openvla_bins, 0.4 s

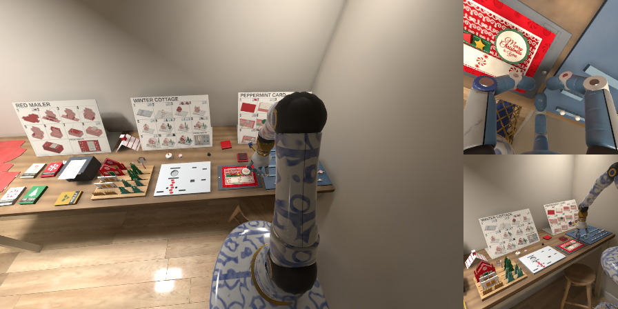R 138 86 826, -1 65 76, 100 -2 3, 18, tips 0 -17 133, 15 8 133, -15 9 132. Base. Head -5 49. Camera 726, 0 -65 -76

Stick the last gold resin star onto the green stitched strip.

200 128 128 128 131 130 33 128 128 128 128 128 128 128 128 128 128 128 128 128 128
